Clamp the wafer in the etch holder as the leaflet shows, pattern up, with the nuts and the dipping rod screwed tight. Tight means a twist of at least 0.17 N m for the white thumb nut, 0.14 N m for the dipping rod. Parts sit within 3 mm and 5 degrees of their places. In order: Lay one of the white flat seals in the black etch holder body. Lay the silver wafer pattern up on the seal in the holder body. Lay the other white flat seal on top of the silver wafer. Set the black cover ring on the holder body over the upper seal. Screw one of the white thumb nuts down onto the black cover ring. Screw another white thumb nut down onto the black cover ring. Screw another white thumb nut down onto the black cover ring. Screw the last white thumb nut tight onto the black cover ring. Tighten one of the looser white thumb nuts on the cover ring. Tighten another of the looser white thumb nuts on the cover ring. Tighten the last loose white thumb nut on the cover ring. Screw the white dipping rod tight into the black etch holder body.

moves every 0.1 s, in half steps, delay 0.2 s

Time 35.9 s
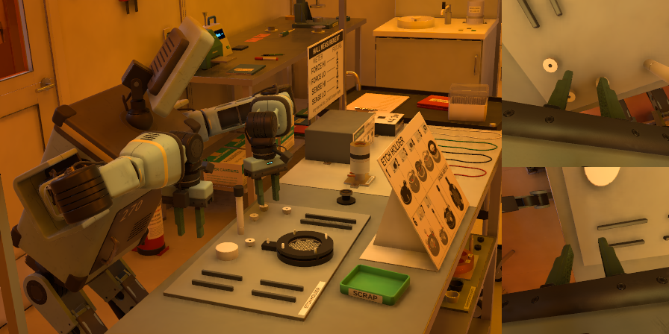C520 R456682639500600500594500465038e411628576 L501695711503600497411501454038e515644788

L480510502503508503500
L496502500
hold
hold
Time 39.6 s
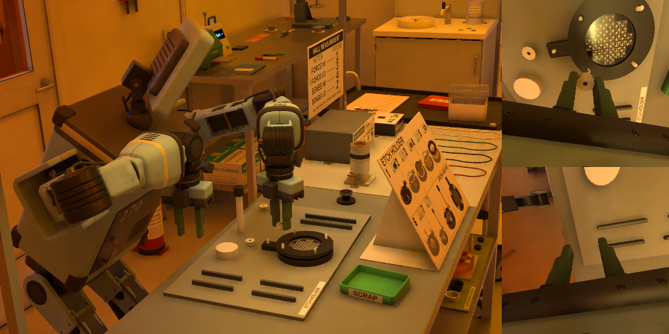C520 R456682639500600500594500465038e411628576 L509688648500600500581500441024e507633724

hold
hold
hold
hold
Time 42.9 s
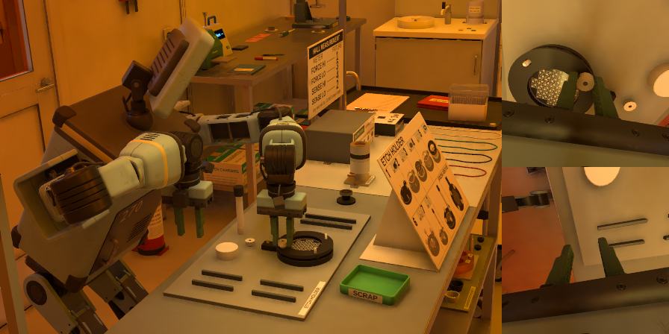C520 R456682639500600500594500465038e411629576 L510697650500600500410500544024e512645727

L500504500500618500500
L500504500500618500500
L500504500500618500500
L500504500498618499500e502502505
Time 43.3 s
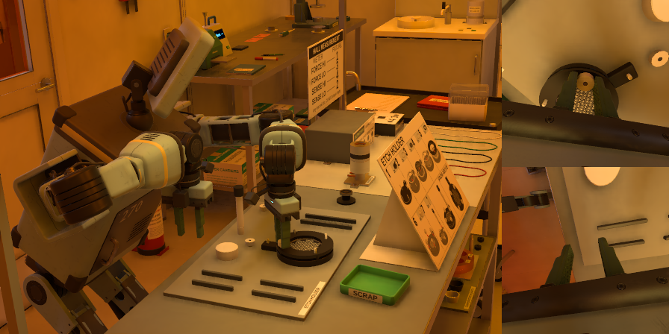C520 R456682639500600500594500465038e411629576 L510697650500600500477500597024e512647727

L500504500498618499500
L500504500501620498500
L500504500501620498500
L500504500500612500500
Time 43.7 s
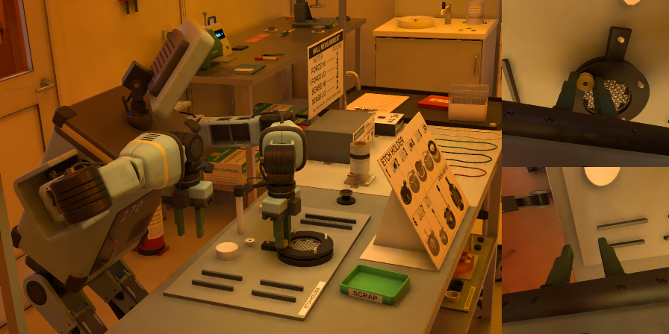C520 R456682639500600500594500465038e411629576 L510697650500600500569500572024e512648727

L500502500500570500500
hold
L500502500500504500500
hold
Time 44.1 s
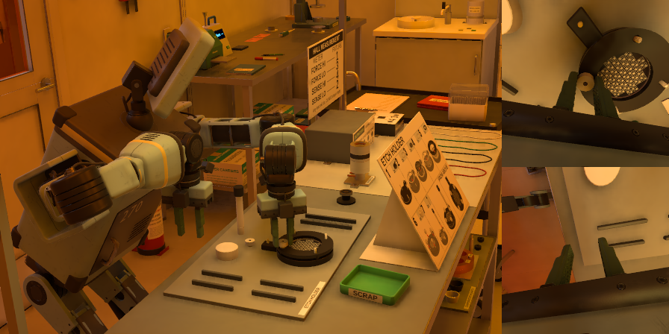C520 R456682639500600500594500465038e411629576 L510697650500600500599500517024e512649727

L500502500500502500510
L500502500500500500509
hold
hold
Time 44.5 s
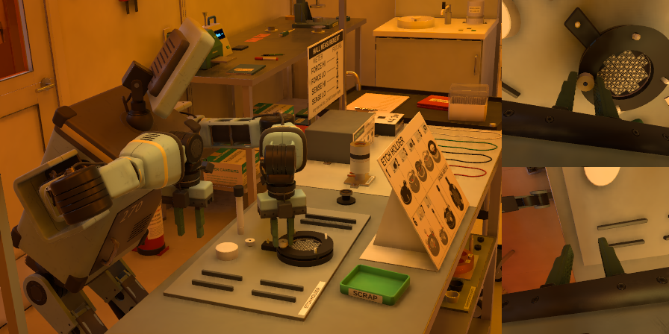C520 R456682639500600500594500465038e411629576 L510697650500600500599500516033e512649727

L500500500500492500500
L500500500500452500500
L500500500500408500500
L500500500500388500500
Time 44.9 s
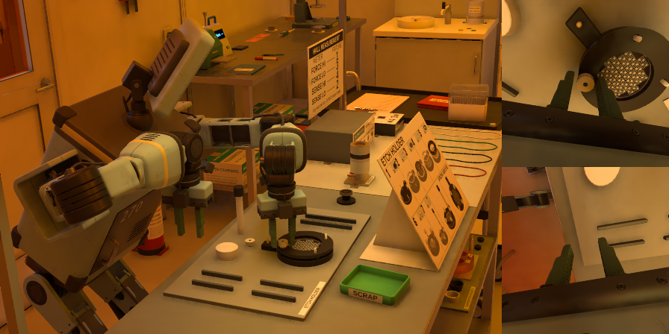C520 R456682639500600500594500465038e411629576 L510697650500600500595500531033e512649727

L500500500500384500500e499490502
L501500498499382502500
L500500500499382502500
L500500500499382502500
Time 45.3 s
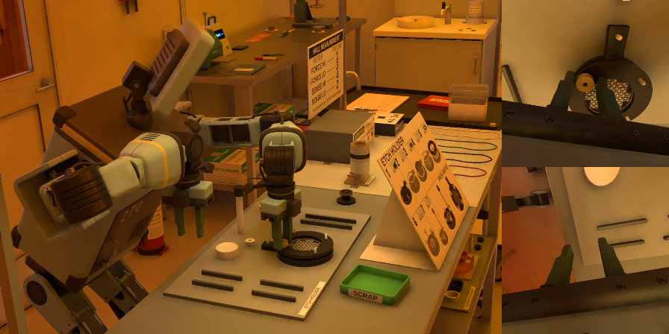C520 R456682639500600500594500465038e411629576 L510697650500600500538500593033e512647727

L500498500500384500500
L500500500502384501500
L500500500499384502500e499490497
L500500500499382502500
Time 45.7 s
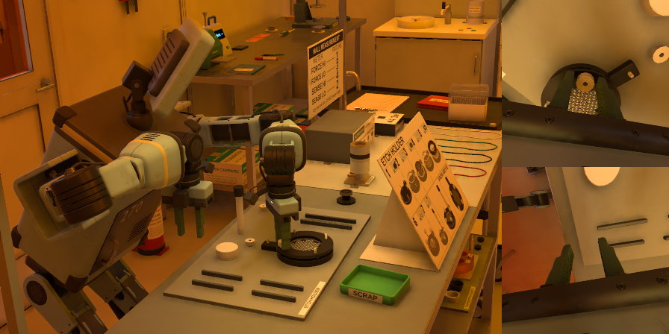C520 R456682639500600500594500465038e411629576 L510697650500600500452500588033e512647727

L500500500500382500500
L500502500500384500500
L500500500500384500500
L500500500499382502500e500488500
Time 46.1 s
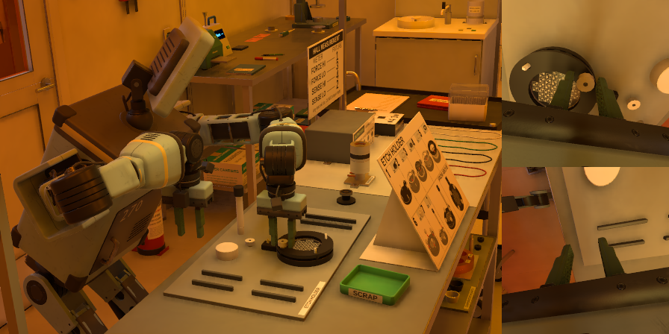C520 R456682639500600500594500465038e411628576 L510697650500600500404500529033e512645727

L500500500499382502500
L500500500500384500500
L500500500502384501500
L500498500499382502500
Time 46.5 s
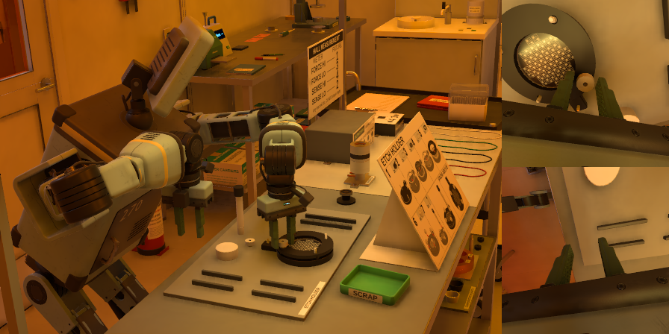C520 R456682639500600500594500465038e411628576 L510697650500600500423500436033e511643727

L500500500500382500500e497484503
L500500500502384501500
L500500500500384500500
L500498500500382500500
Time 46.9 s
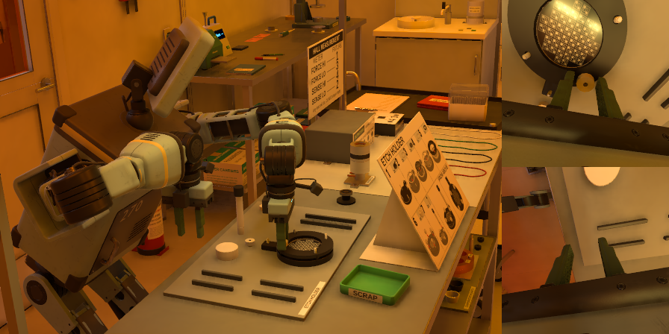C520 R456683639500600500594500465038e411628576 L510697650500600500490500400033e511641727

L500500500499382502500
L500500500499384502500
L500500500500390500486
L500500500500432500500
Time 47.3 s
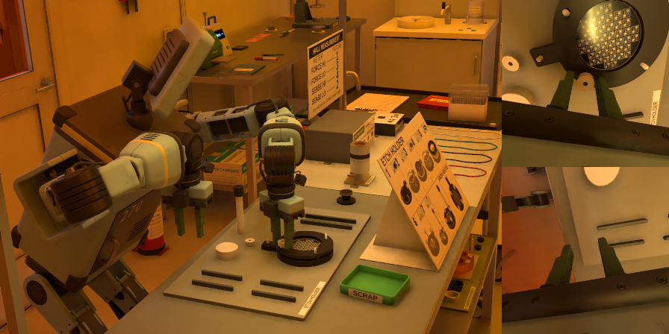C520 R456682639500600500594500465038e411629576 L510697650500600500578500438033e510637727

hold
L500500500499496502500
L500500500500508500500
L500500500500550500494
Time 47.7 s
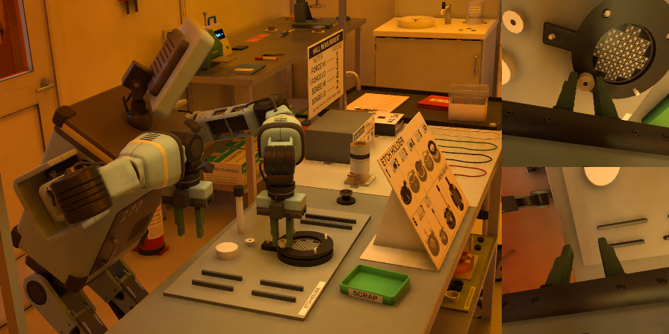C520 R456682639500600500594500465038e411629576 L510697650500600500593500464024e510636727

L500500500500594500500e502506496
L500500500500614500500
L500500500501616498500
L500500500501618498500
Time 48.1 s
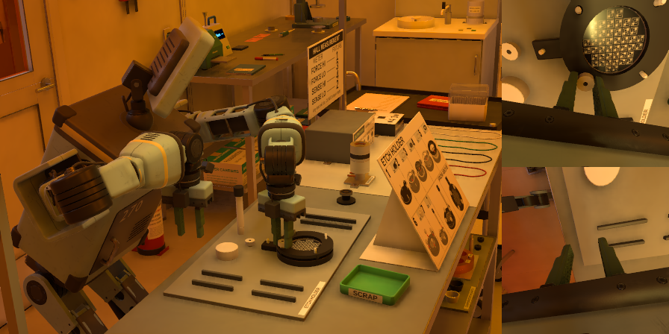C520 R456682639500600500594500465038e411628576 L510697650500600500558500419024e510638727

L500500500500618500500
L500500500500618500500
L500500500498618499500
L500500500498618499500
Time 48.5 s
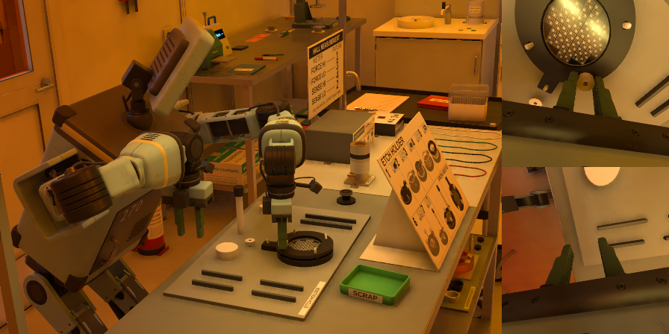C520 R456682639500600500594500465038e411628576 L510697650500600500473500404024e511641727

L500500500501618498500
L500500500500618500500
L500500500498618499500
L500500500498618499500e502502501
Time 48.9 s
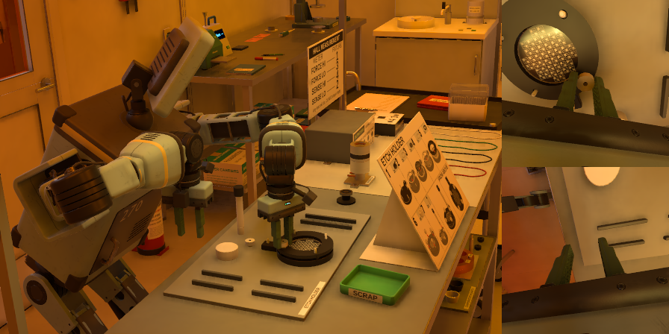C520 R456682639500600500594500465038e411628576 L510697650500600500413500450024e511643727

L500500500501618498500
L500500500501618498500
L500500500500618500500
L500500500500618500500
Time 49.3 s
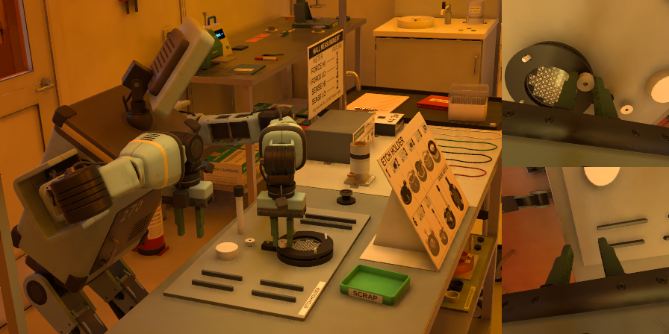C520 R456682639500600500594500465038e411628576 L510697650500600500411500546023e512645727

L500500500498618499500
L500500500498618499500
L500500500500618500500
L500500500500618500500
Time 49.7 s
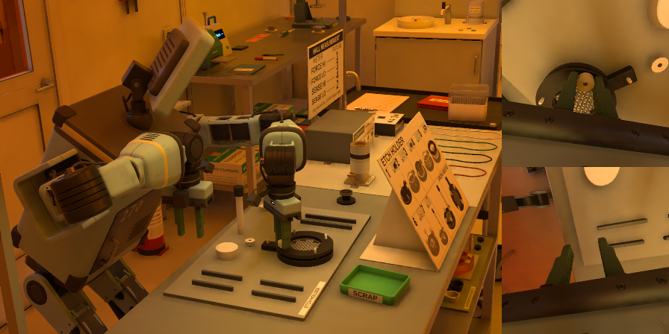C520 R456682639500600500594500465038e411628576 L510697650500600500470500595023e512647727

L500500500501618498500
L500500500501618498500
L500500500500618500500e500500500
L500500500500618500500
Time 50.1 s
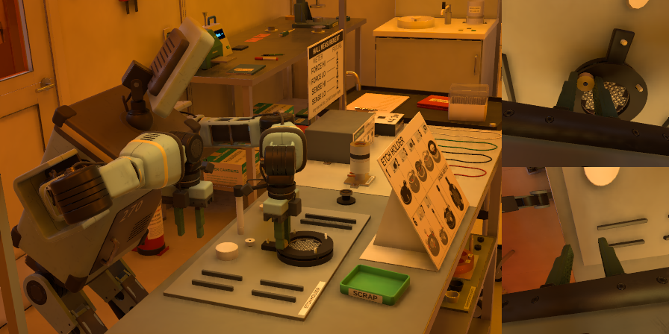C520 R456682639500600500594500465038e411628576 L510697650500600500555500583023e512648727

L500500500500610500500
L500500500498568499500
L502500501498524499500
hold
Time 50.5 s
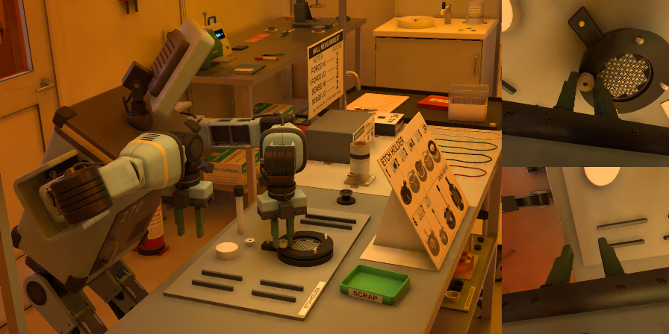C520 R456682639500600500594500465038e411629576 L510697650500600500599500517023e512649727

hold
L502500501500500500510
hold
hold
hold
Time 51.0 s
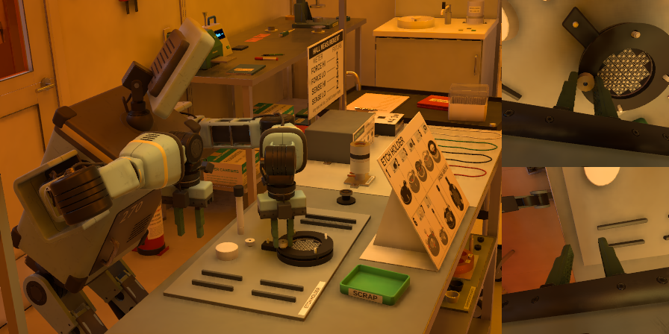C520 R456682639500600500594500465038e411629576 L510697650500600500599500512033e512649727

L498500499501492498500
L498500499500450500500
L500500500500406500500
L500500500501388503500
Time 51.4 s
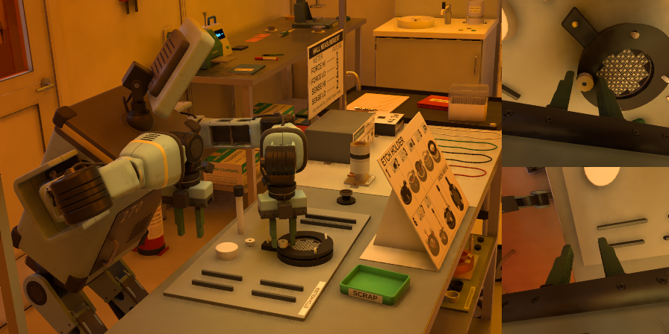C520 R456682639500600500594500465038e411629576 L510697650500600500598500519033e512649727

L500500500499384502500
L500500500500382500500e499490502
L500500500500382500500
L498500499499384502500
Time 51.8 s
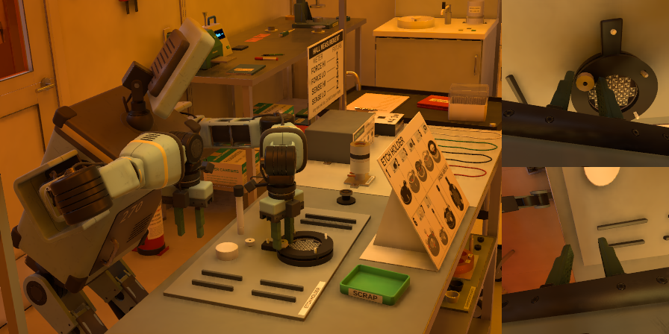C520 R456682639500600500594500465038e411629576 L510697650500600500551500586033e512648727

L500502500499384502500
L500500500500382500500
L500498500500382500500e498488499
L500498500499384502500
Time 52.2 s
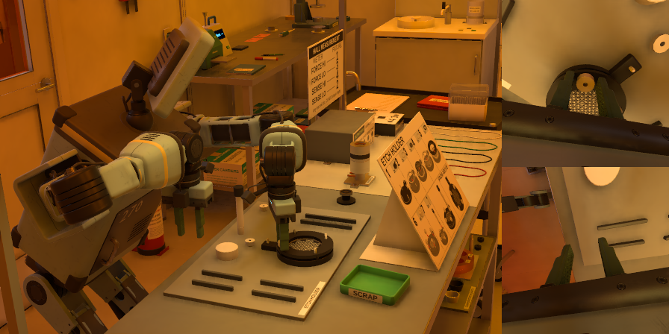C520 R456682639500600500594500465038e411629576 L510698650500600500465500594033e512647727

L500500500499384502500
L500502500501382503500
L500500500500382500500
L500500500500384500500e500486500
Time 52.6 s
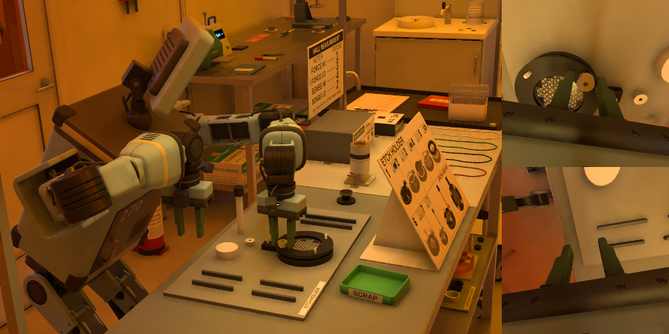C520 R456682639500600500594500465038e411628576 L510698650500600500405500533033e512645727

L500500500500384500500
L500500500500382500500
L500500500499382502500
L500500500499384502500
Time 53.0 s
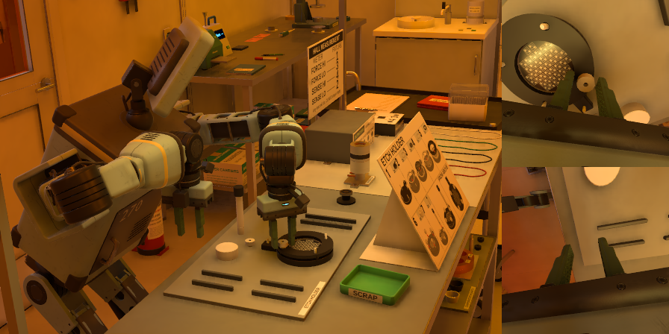C520 R456682639500600500594500465038e411628576 L510698650500600500415500447033e511643727

L500500500500384500500
L498500499502384501500e494484498
L500500500501382503500
L500498500499382502500
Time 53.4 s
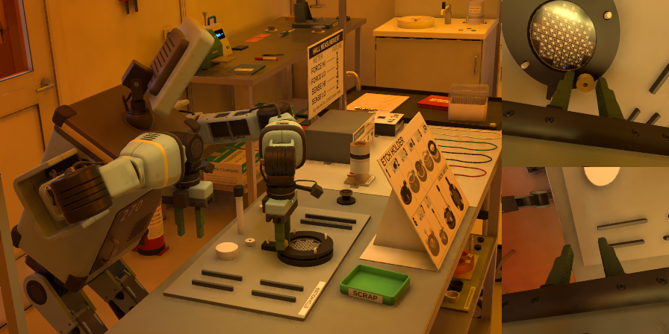C520 R456682639500600500594500465038e411629576 L510698650500600500487500401033e511641727

L500498500500384500500
L500500500500384500500
L500500500500390500486
L500500500502432501500
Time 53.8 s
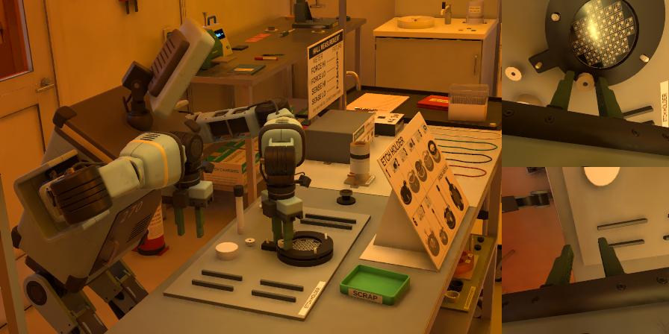C520 R456682639500600500594500465038e411629576 L510697650500600500560500420033e510638727

L500500500500476500500
hold
L500500500500508500500
L500500500500550500496
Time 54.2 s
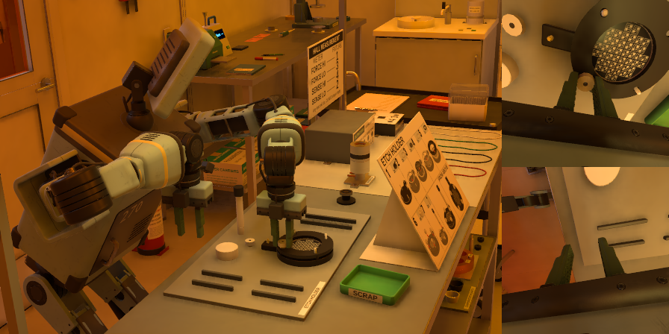C520 R456682639500600500594500465038e411629576 L510697650500600500592500461023e510637727

L500500500500594500500
L500500500500614500500
L500500500500618500500e502506501
L500500500500616500500
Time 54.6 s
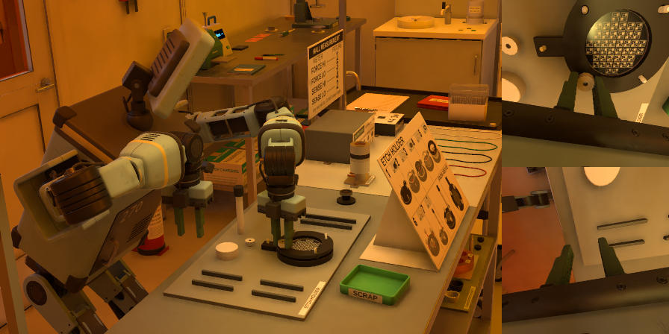C520 R456682639500600500594500465038e411629576 L510697650500600500572500431023e510638727

L500500500501616498500
L500500500499618497500
L500500500498618499500
L500500500500618500500
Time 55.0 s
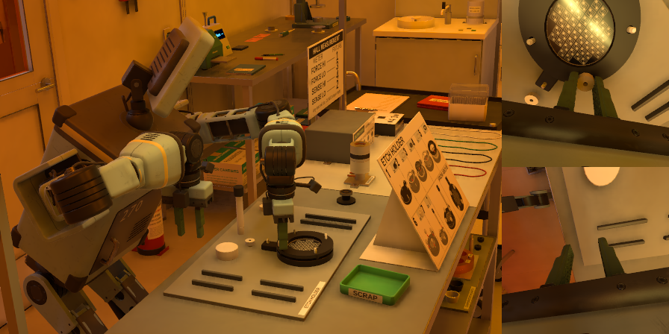C520 R456682639500600500594500465038e411628576 L510697650500600500482500402023e511641727

L500500500500616500500
L500500500500616500500
L500500500498618499500
L500500500498618499500
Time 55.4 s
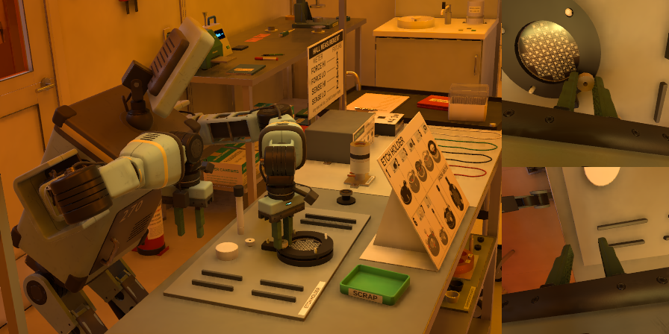C520 R456682639500600500594500465038e411628576 L510698650500600500418500443023e511643727

L500500500500616500500
L500500500501618498500
L500500500501618498500e499500497
L500500500500616500500
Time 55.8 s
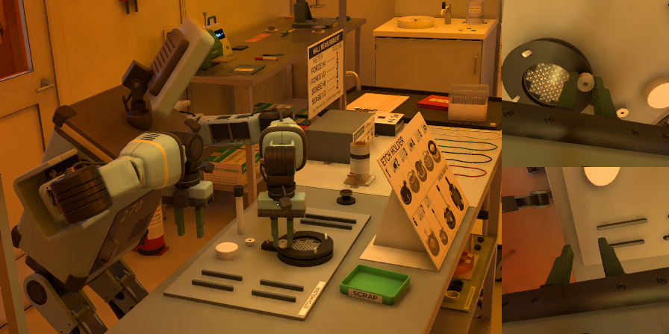C520 R456682639500600500594500465038e411628576 L510698650500600500407500538023e512646727

L500500500500616500500
L500500500498618499500
L500500500498618499500
L500500500500618500500
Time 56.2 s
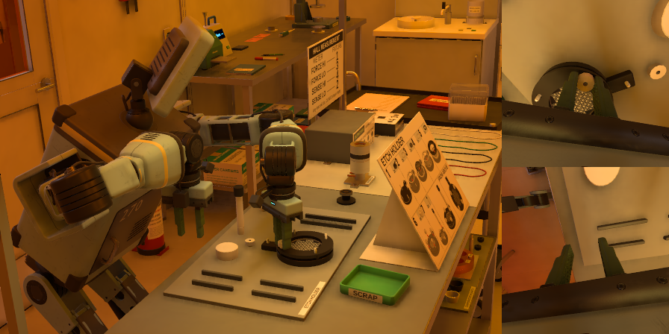C520 R456682639500600500594500465038e411628576 L510698650500600500460500592023e512647727

L500500500501618498500
L500500500499616497500
L500500500498616499500
L500500500500618500500
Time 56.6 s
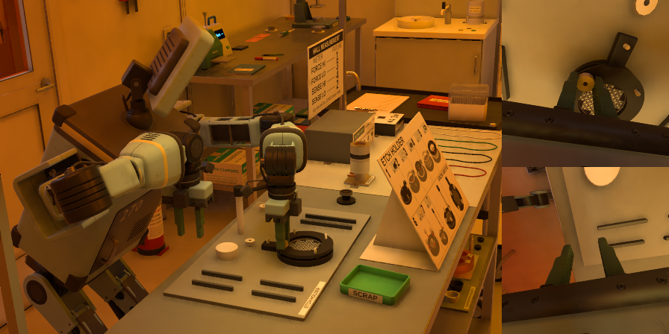C520 R456682639500600500594500465038e411628576 L510698650500600500556500583023e512649727

L500500500500610500500
L500500500500568500500
L502500501500524500500
hold
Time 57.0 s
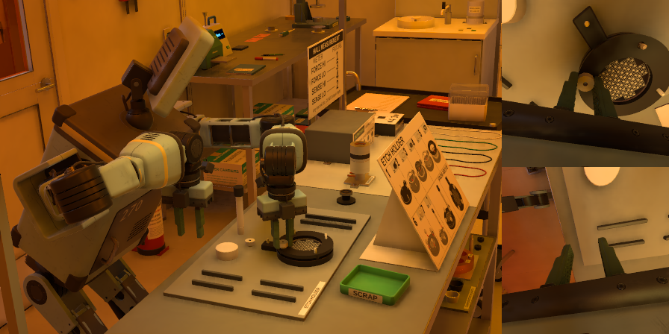C520 R456682639500600500594500465038e411628576 L510698650500600500598500522023e512650727

hold
L500500500500498500510
hold
hold
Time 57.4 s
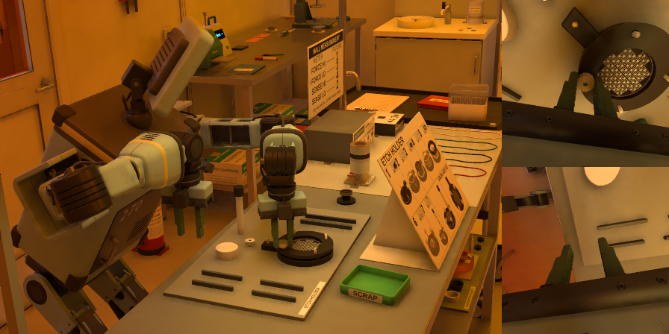C520 R456682639500600500594500465038e411628576 L510698650500600500599500512023e512650727

hold
hold
hold
L500500500500492500500
